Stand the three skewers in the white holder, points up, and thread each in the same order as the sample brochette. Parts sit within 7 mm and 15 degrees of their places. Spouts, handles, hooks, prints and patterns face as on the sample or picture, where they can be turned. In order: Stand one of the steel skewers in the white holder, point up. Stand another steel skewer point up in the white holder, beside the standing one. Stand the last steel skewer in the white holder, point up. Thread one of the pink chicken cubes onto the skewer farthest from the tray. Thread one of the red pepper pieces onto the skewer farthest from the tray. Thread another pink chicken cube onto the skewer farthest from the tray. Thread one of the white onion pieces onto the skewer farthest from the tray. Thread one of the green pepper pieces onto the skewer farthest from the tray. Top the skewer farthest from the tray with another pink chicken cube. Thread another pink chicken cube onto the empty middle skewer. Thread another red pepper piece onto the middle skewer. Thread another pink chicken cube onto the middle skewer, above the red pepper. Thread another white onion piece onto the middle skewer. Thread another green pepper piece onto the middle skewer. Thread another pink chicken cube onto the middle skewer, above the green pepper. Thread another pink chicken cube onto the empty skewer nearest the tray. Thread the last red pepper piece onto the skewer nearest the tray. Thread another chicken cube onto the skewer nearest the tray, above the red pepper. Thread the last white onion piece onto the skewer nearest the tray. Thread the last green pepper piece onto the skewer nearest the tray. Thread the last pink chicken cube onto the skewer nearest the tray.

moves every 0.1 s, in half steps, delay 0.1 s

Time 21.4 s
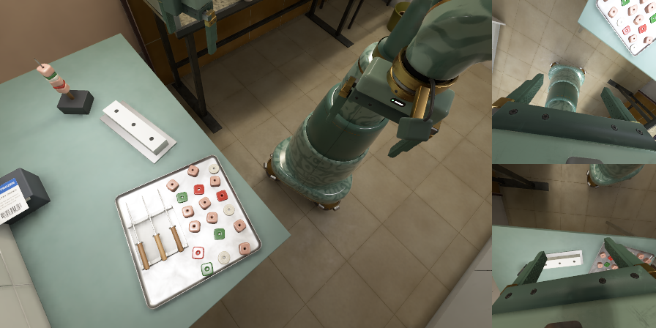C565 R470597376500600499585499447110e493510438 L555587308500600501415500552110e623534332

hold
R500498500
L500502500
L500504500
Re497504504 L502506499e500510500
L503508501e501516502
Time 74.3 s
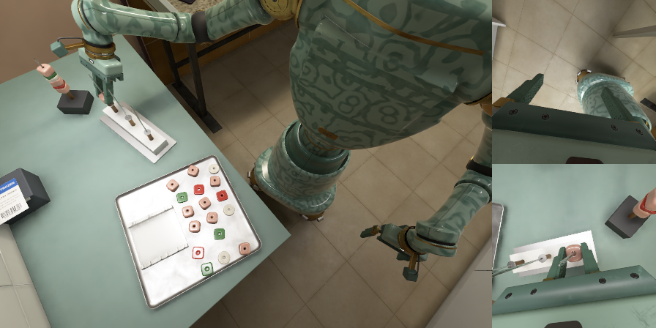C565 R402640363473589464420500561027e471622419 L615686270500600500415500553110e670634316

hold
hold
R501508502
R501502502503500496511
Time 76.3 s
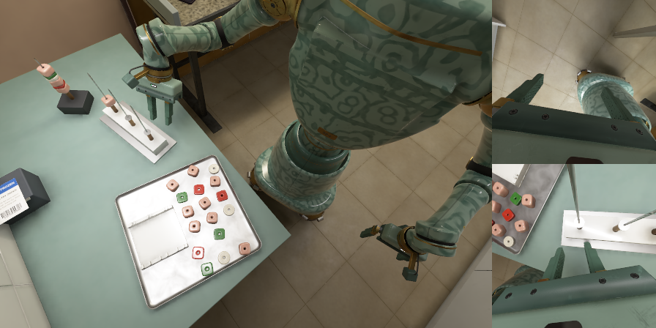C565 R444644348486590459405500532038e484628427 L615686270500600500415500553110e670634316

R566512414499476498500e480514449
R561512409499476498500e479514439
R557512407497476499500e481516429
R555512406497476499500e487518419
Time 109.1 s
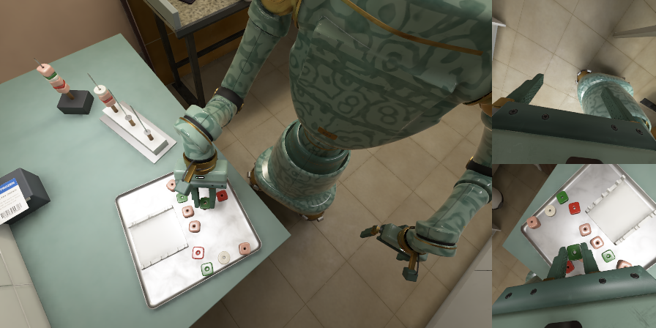C565 R479641290499589455400501503027e491638368 L615686270500600500415500553110e670634316

R450468594502518499500e411462598
R452468593502518499500e432462594
R451468591502518499500e451464591
R451468591502520499500e461462590
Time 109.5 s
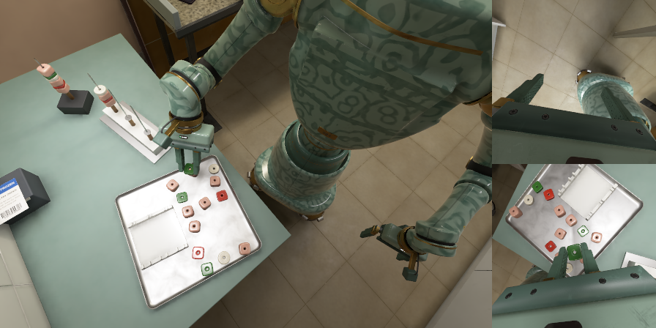C565 R468634310493589456401500517027e475632387 L615686270500600500415500552110e670634316

R451468591502520499500e472462589
R449466592502518499500e481462589
R446466591500518500500e490464584
R442466587500520500500e497466576
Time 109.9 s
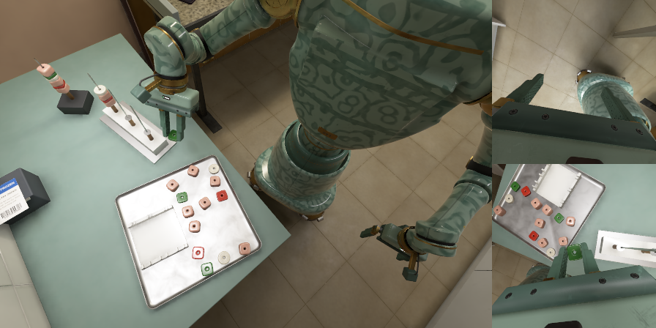C565 R457627330487590457405501530027e469624407 L615686270500600500415500552110e670634316

R435466579502520499500e497468560
R428464574503520501500e496470545
R420464567503520501500e494472532
R413464559500520500500
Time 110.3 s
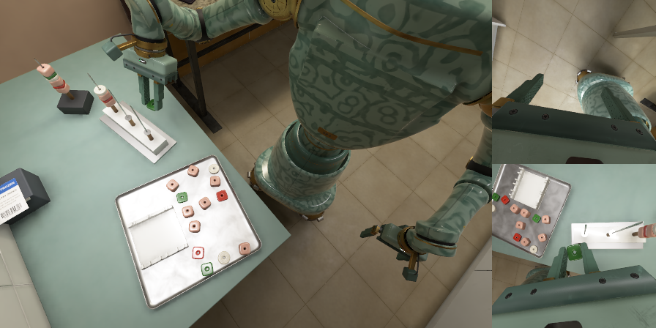C565 R440618349480590461411501546027e468617422 L615686270500600500415500552110e670634316

R409464550500520500500
R408466544501518502500
R417470536501516502500
R433474528501514502500e481480494
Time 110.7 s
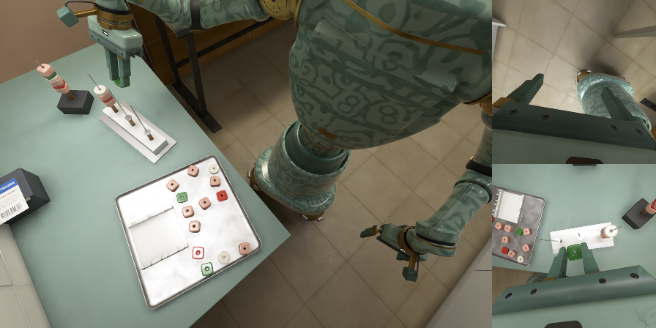C565 R423612358476590463417501556027e465611423 L615686270500600500415500552110e670634316

R462484518e488492490
Re497500495
R498498501500502500500
hold
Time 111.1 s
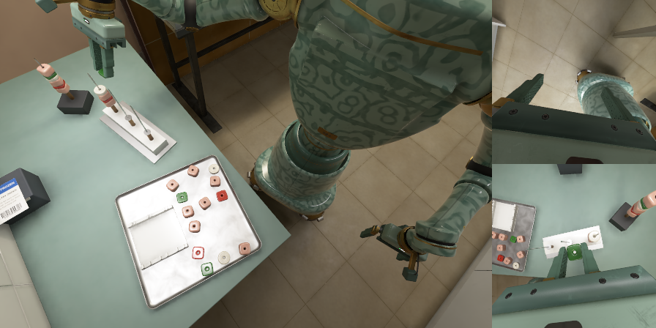C565 R416609361474590465420500560027e462609422 L615686270500600500415500553110e670634316

R500500500
R497500499500500500504
R479502504e497496499
R457504509e492490497
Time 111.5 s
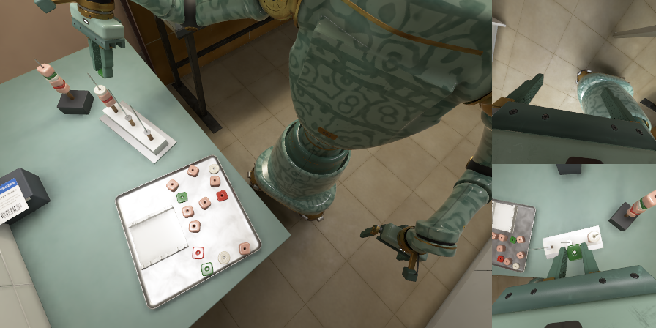C565 R415609361474590465420500560026e462609422 L615686270500600500415500553110e670634316

R443504512e487492489
R443500512
R457502509
R474508507
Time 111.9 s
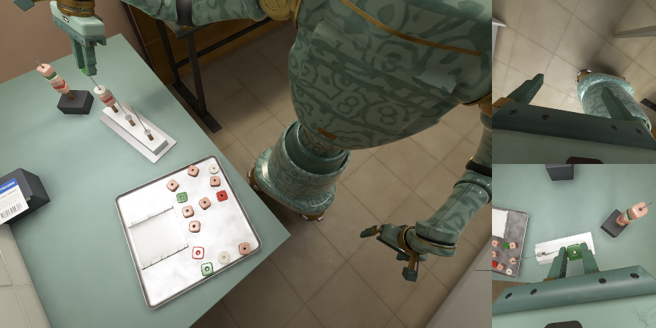C565 R403610363475590465420501560026e460606420 L615686270500600500415500553110e670634316

R490518503
R498530501
R500548500
R500566500
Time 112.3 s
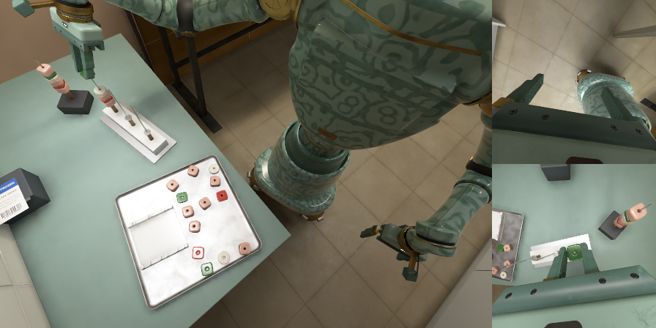C565 R401616363474590464420500560026e461612416 L615686270500600500415500553110e670634316

R500572500e532556470
R500564500
R500538500
R500516500
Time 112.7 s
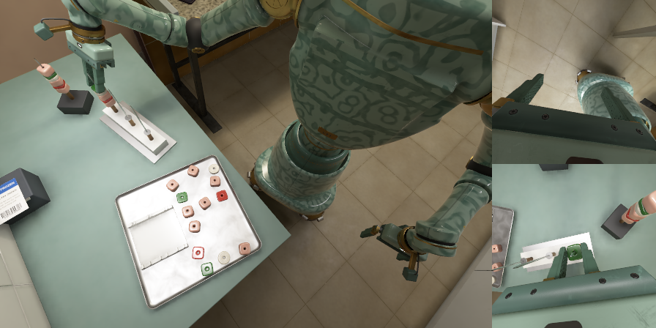C565 R401627363474590464420501560026e466620412 L615686270500600500415500552110e670634316

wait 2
R500506500
R500502500500500500511
hold
R500500500
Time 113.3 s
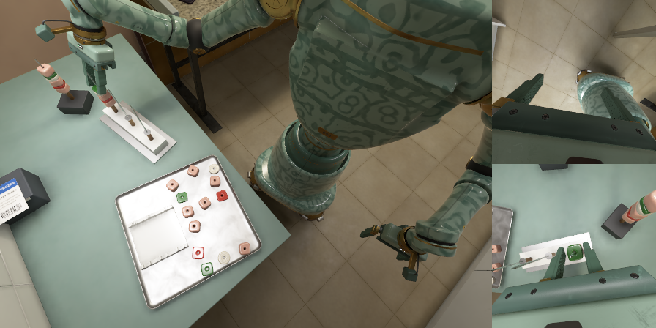C565 R401628363473590464420500560037e467620412 L615686270500600500415500553110e670634316

hold
R505496504
R520492526
R540486547
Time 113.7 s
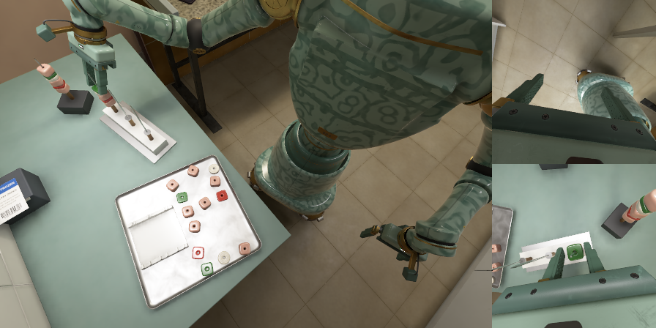C565 R402627364474590464420500560037e467620412 L615686270500600500415500552110e670634316

R566488540499502498500
R583498516501504497500e543514548
R586512480502506499500e540522524
R585524447500506500500e531522508
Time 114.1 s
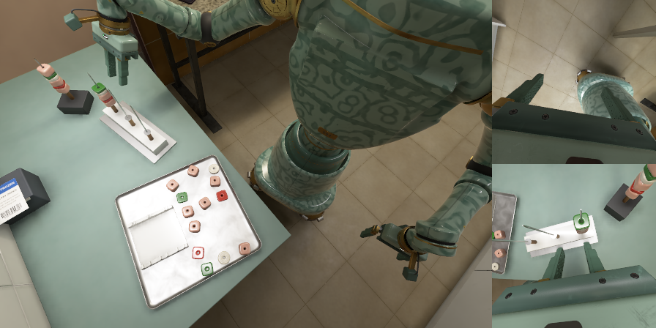C565 R417626370473590465422500562037e474622423 L615686270500600500415500552110e670634316

R582528432499506498500e520518499
R577526428499506498500e511514490
R575526423499508498500e501512481
R571526420499508498500e494510471
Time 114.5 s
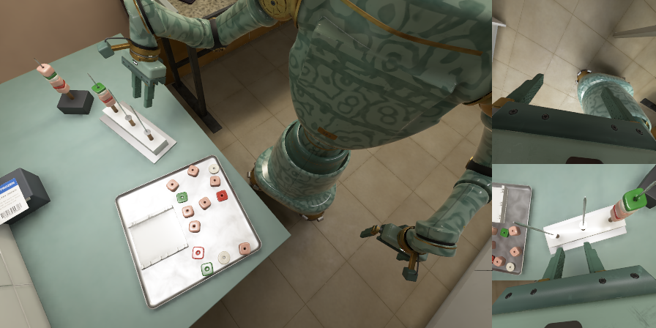C565 R436633353470590467426500567037e479627422 L615686270500600500415500553110e670634316

R566526418499506498500e487510462
R561526414499506498500e483510450
R558524413499506498500e484512439
R558522413498506501500e491518426
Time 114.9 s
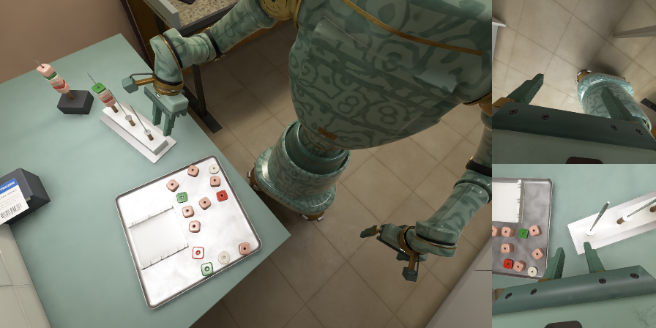C565 R448638337470590469429500571037e477629415 L615686270500600500415500553110e670634316

R558524411498506501500e501524416
R558524411499506498500e512526410
R556522412499508498500e523524409
R558522411498508501500e532522409
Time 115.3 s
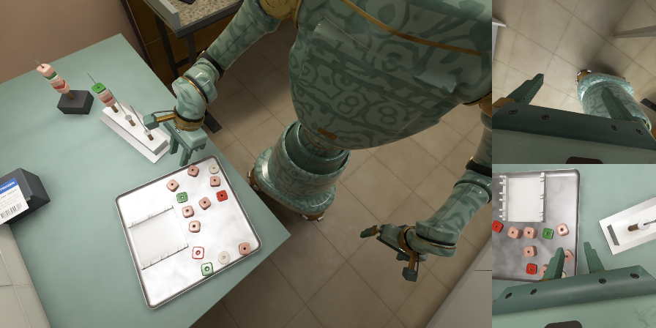C565 R461643317468590471433501574037e476633397 L615686270500600500415500553110e670634316

R559524410498506501500e540520412
R557524414500506500500
R549520425500506500500
R537514442
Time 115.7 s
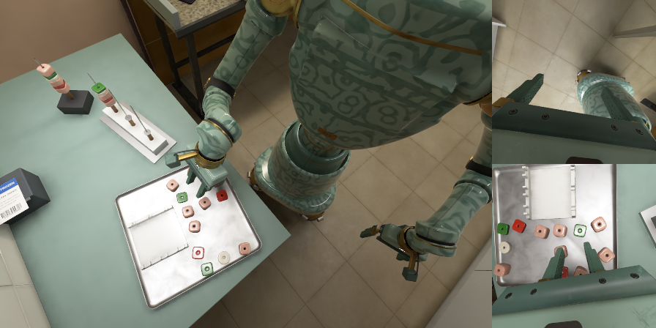C565 R473649298466590473437500578037e484637377 L615686270500600500415500553110e670634316

R522508468497502499500
R509502491
hold
hold
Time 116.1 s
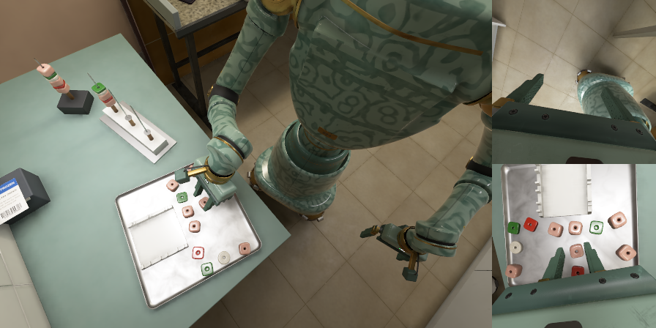C565 R477650292466590472439501579037e487637370 L615686270500600500415500553110e670634316

hold
hold
R498522501
R499542503500498500500
R499540503
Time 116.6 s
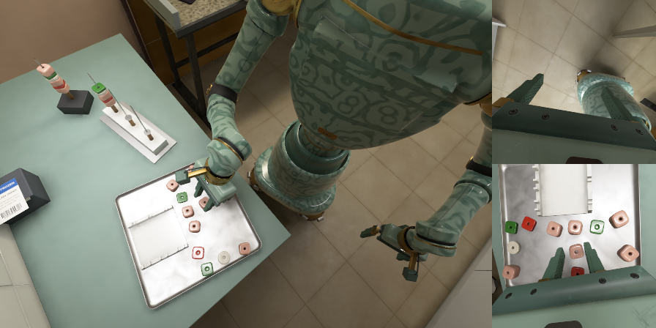C565 R477654292466590472438501579037e487637371 L615686270500600500415500553110e670634316

R499530503
R500518500500500500500
R500510500
hold
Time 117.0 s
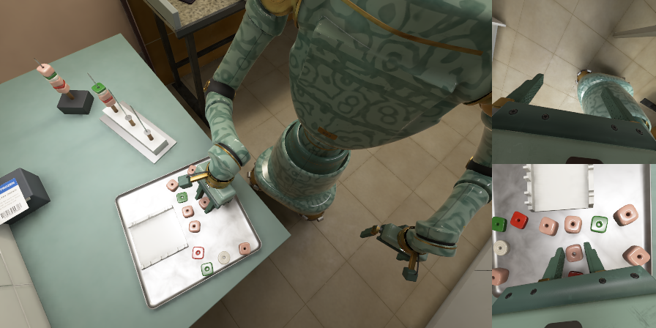C565 R477660292466590472438501578037e484637374 L615686270500600500415500553110e670634316

hold
R501500502500500500494
hold
hold
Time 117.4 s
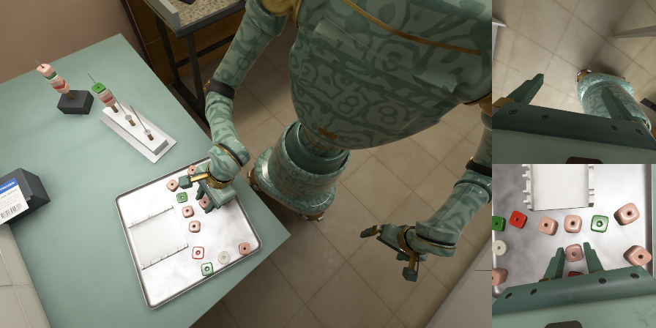C565 R477660292466590472438501578031e484637375 L615686270500600500415500553110e670634316

R500498500500500500494
hold
R500498500500500500494
hold
R500500500500500500494
R500494500
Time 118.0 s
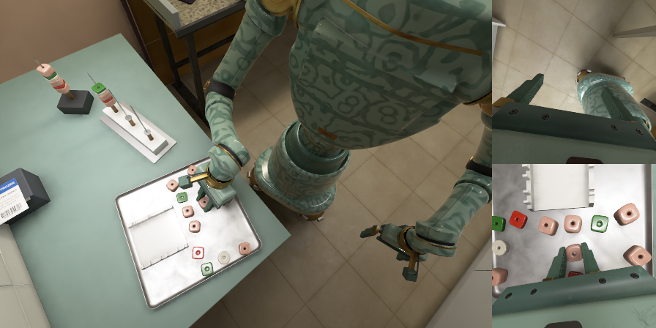C565 R477660292466590472438501578027e484637374 L615686270500600500415500553110e670634316

R501464502
R499434507e518504477
R483428532500498500500e514506493
R467434558500496500500e497504520
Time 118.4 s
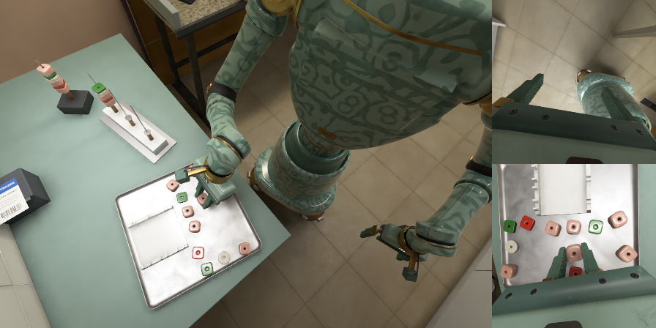C565 R476650294467590472437501578027e486637372 L615686270500600500415500552110e670634316

R454444576500494500500e454484551
R450456585501494502500e412454582
R448460590503492501500e394430605
R449460592502492499500e403412616
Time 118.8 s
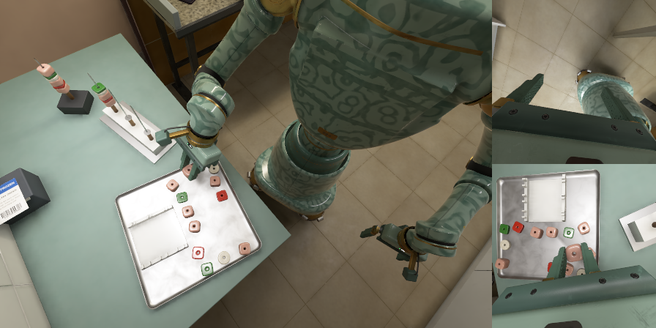C565 R466639311467589470434501575027e477633383 L615686270500600500415500553110e670634316

R448460590501494497500e424404623
R448460590501492497500
R449460588502492499500
R448458586501492502500e511462591
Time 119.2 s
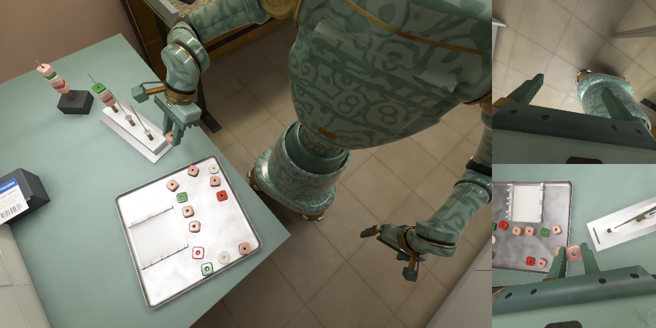C565 R455630330470590468429501571027e461615409 L615686270500600500415500552110e670634316

R442458580501492502500e525488570
R435458574502492499500e526498550
R425456568502492499500e518498531
R420458562501494502500e507494514
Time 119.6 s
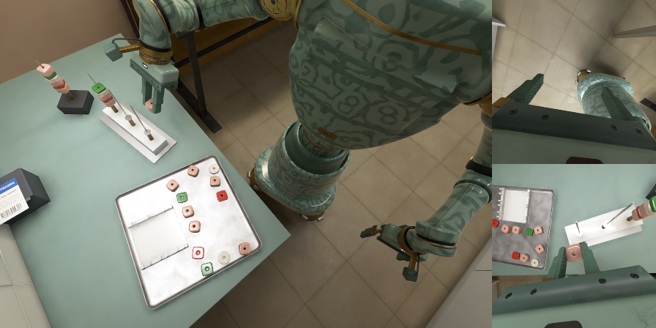C565 R441621347472590466425501566027e466611425 L615686270500600500415500552110e670634316

R414458552501494502500e494488505
R410458544501494502500e484482495
R419464535501494502500
R434472525500494500500
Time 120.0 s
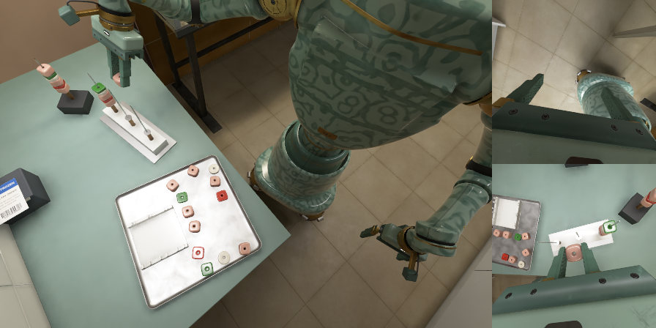C565 R423612358474590465421501561027e465609427 L615686270500600500415500553110e670634316

R460482514
hold
hold
hold
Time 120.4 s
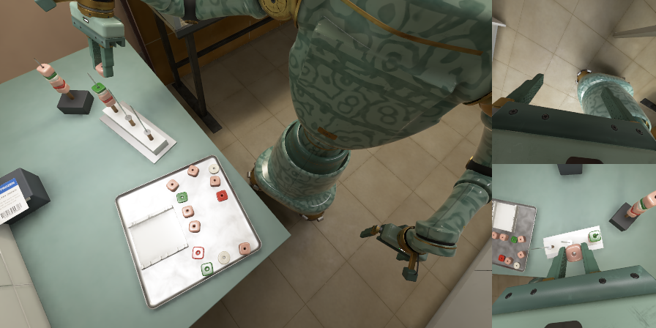C565 R416609361474590464420501560027e462605425 L615686270500600500415500553110e670634316

R478504505500500500492
R453506509
R440504511501502502500
R443500512
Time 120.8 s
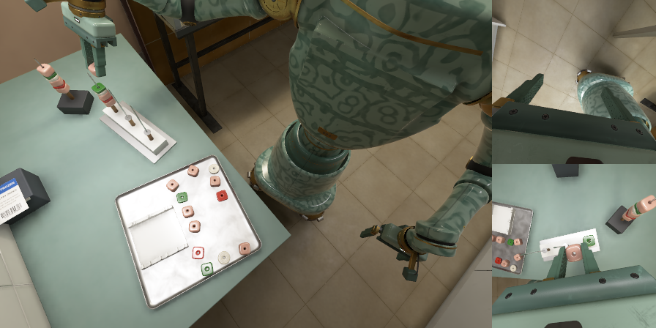C565 R407610362474590465420501560027e461605423 L615686270500600500415500553110e670634316

R457502509e491502478
R474508507e497510481
R488518504e504518487
R498530501
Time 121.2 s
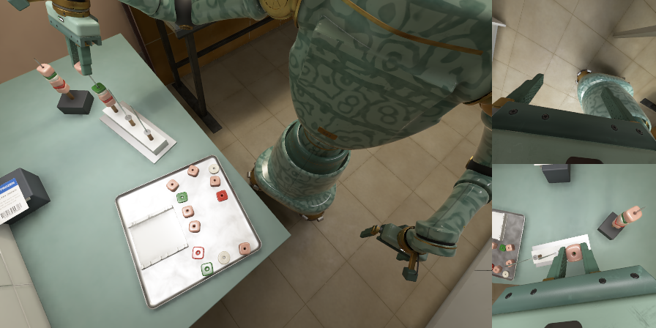C565 R401611363474590465420500560027e459606419 L615686270500600500415500553110e670634316

R500546500
R500564500
R500576500
R498570501
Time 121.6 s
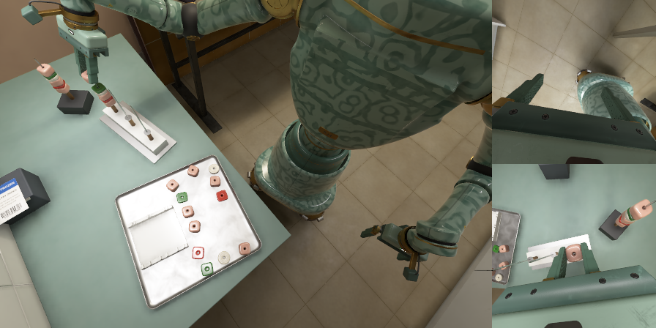C565 R401622363473589464420500560027e464615416 L615686270500600500415500552110e670634317

R498546501e516530483
hold
hold
hold
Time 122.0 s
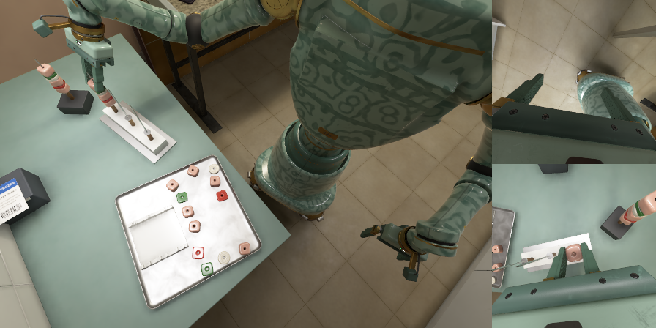C565 R401625363472589464420500560027e466618414 L615686270500600500415500553110e670634316

R498510501
R498504501504500498511
R500502500502500499500
hold
hold
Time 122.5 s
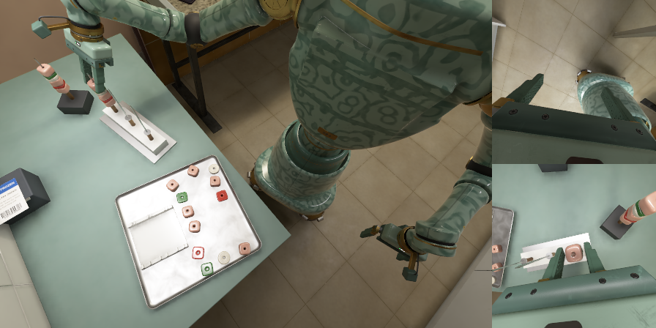C565 R401625363473590465420500560038e465618415 L615686270500600500415500553110e670634316

R503496505
R518490527
R542486546
R567490537500494500500
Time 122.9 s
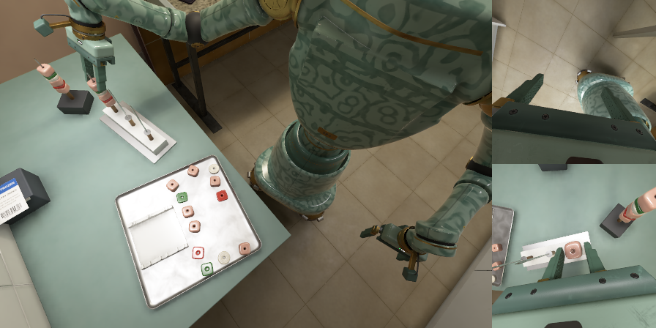C565 R404624367473590465420500561038e468618420 L615686270500600500415500553110e670634316

R586500514499488498500e542516541
R590514478501484497500e537522524
R589524449502482499500e528522506
R588528436502480499500e523522497
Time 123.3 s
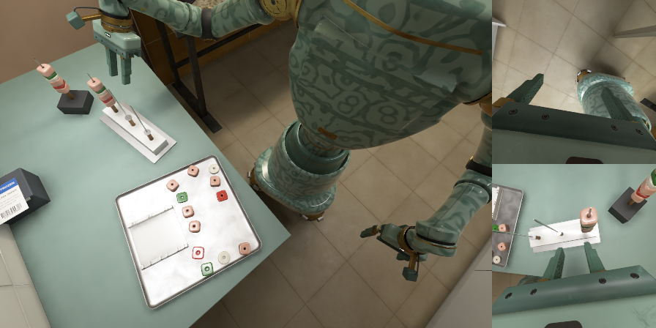C565 R419625369475590463416500555038e475621425 L615686270500600500415500552110e670634316

R589528433499480498500e520522492
R588528431499478498500e517524485
R585528429499478498500e511522478
R577528424499478498500e505522466
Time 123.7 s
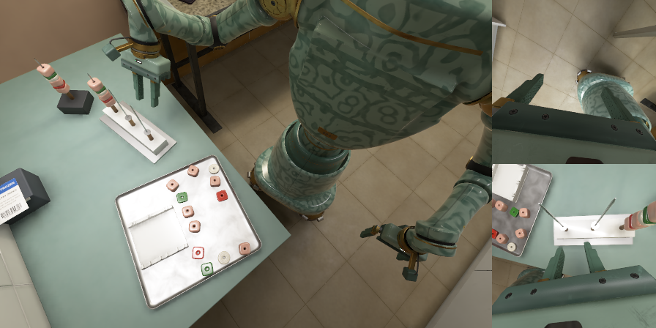C565 R438631354481590460409499542038e480626424 L615686270500600500415500553110e670634316

R572526417499478498500e498522454
R563526409499478498500e494522440
R554524404499480498500e494522429
R545524400499480498500e498524418
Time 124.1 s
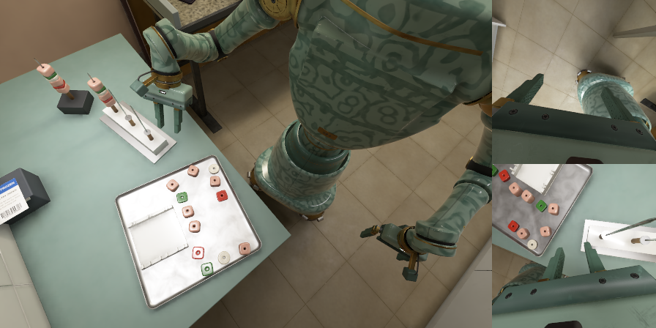C565 R453637336488590458404499527038e479631414 L615686270500600500415500553110e670634316

R538522396498480501500e504522408
R533522395498480501500e509520405
R530520394498480501500e515516404
R530520394497480499500e522512403
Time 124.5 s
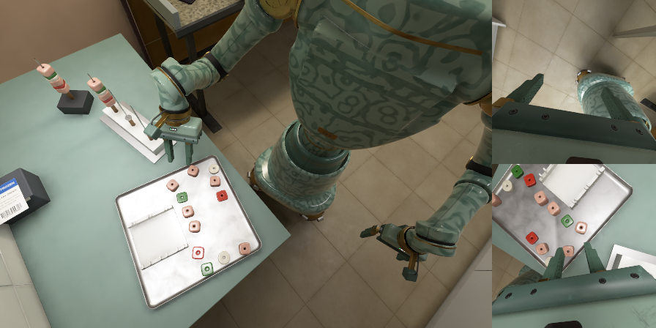C565 R463643311495590457401500510038e480636389 L615686270500600500415500553110e670634316

R530520397497480499500e524506408
R530520397498480501500e524498411
R528520398498480501500e521490415
R527518409498482501500e517488428
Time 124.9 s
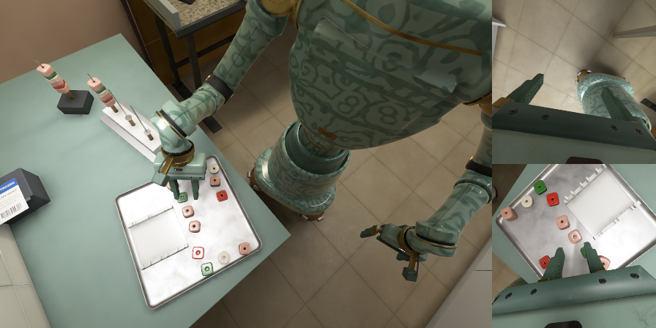C565 R468647291501590456400500497038e484637374 L615686270500600500415500553110e670634316

R521514428498486501500e512486444
R511506460
R504500487498498501500
hold
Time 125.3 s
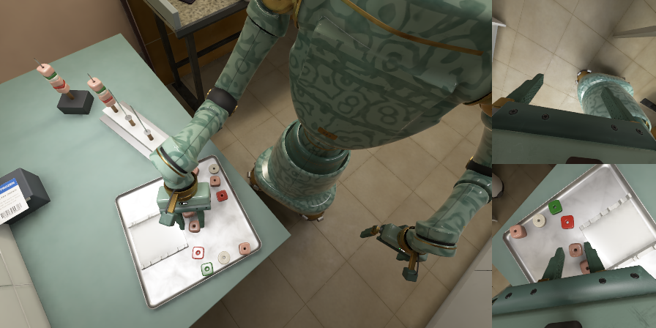C565 R473650276506590457401500487038e487634362 L615686270500600500415500553110e670634316

hold
R500520500
R500540500
R501540502
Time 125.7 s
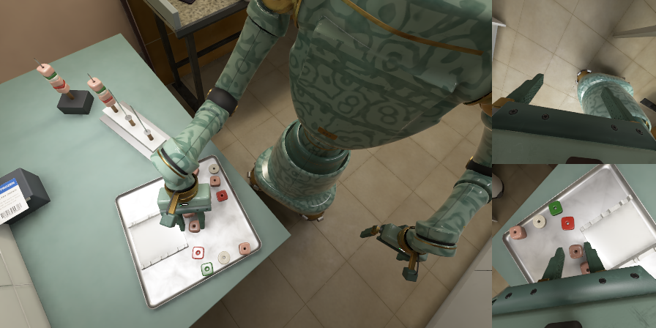C565 R473652275506590456401500487038e487634363 L615686270500600500415500552110e670634316

R501528502
R501518502
R500510500
R498504501
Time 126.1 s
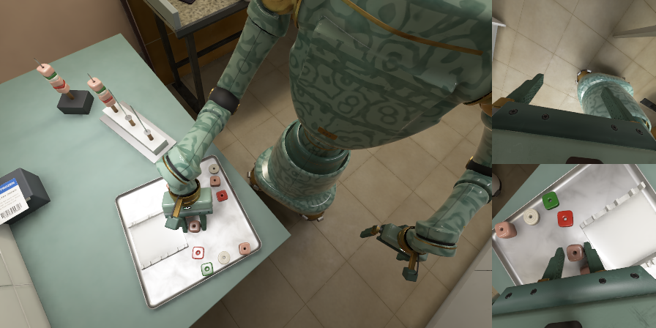C565 R473659275506590456401500487038e488636365 L615686270500600500415500553110e670634316

hold
hold
R500498500500500500494
hold
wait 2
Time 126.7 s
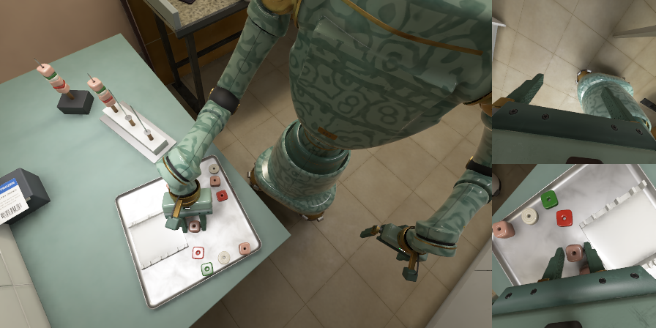C565 R473660275506590456401500487038e488636365 L615686270500600500415500553110e670634316

hold
R500500500500500500494
hold
R501500502500500500494
